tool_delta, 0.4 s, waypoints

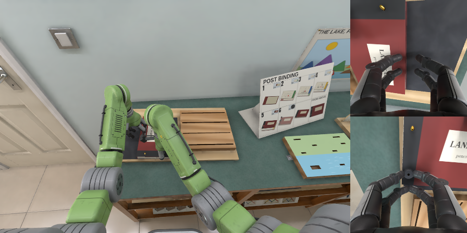R -37 676 349, 6 100 1, -9 0 100, 15, tips 18 -15 146, 18 16 146, -18 6 143, -18 -6 143. L -182 682 453, 13 99 0, -99 13 1, 27, tips 18 22 146, 18 -22 147, -18 -23 147, -18 21 147. Base. Camera 731, 0 78 63, 100 0 0

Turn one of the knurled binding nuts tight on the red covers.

R502493500503500545485t500514494i500480492m500491496r500509496 L501500502500500500503i500497501m500501500r500500500 B500500500
